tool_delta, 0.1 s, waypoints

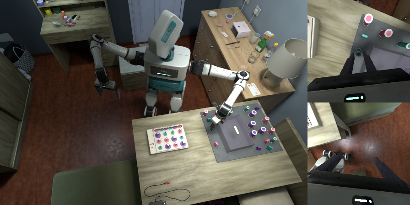R -331 1124 715, 0 100 0, -98 0 22, 128. L 447 1279 545, 0 100 0, 80 0 60, 36. Base. Camera 1375, -1 86 50, 100 1 0

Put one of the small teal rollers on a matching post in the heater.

R499501500 L497497522500500502500 B500500500
